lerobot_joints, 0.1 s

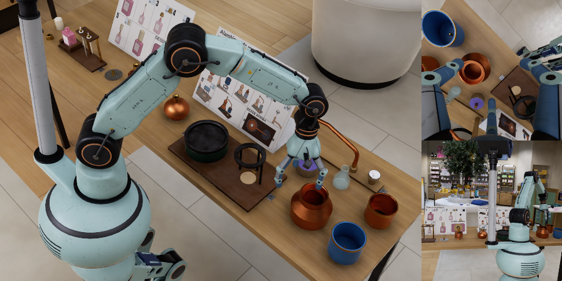R joints 46 29 86 -6 61 -145, 329 -419 216, -17 -12 -98, -22 97 -8, 110, tips 0 -63 146, 55 32 147, -55 32 147. Torso joints 245. Base. Camera -460 -861 1307, 48 48 -73, 71 -71 0
{"j1.pos": 45.9, "j2.pos": 28.8, "j3.pos": 86.2, "j4.pos": -5.9, "j5.pos": 60.8, "j6.pos": -144.8, "grip.pos": 77, "thumb_x.pos": 0.0, "thumb_y.pos": -62.8, "thumb_z.pos": 146.5, "index_x.pos": 54.7, "index_y.pos": 31.7, "index_z.pos": 146.9, "middle_x.pos": -54.6, "middle_y.pos": 31.7, "middle_z.pos": 147.0, "t1.pos": 244.6, "forward.pos": 0.0, "left.pos": 0.0, "turn_left.pos": 0.0}

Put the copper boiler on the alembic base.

{"j1.pos": 46.2, "j2.pos": 33.3, "j3.pos": 85.2, "j4.pos": -1.4, "j5.pos": 51.8, "j6.pos": -143.8, "grip.pos": 78, "thumb_x.pos": 0.0, "thumb_y.pos": -63.6, "thumb_z.pos": 147.0, "index_x.pos": 54.9, "index_y.pos": 31.9, "index_z.pos": 146.9, "middle_x.pos": -54.9, "middle_y.pos": 31.9, "middle_z.pos": 146.9, "t1.pos": 244.6, "forward.pos": 0.0, "left.pos": 0.0, "turn_left.pos": 0.0}
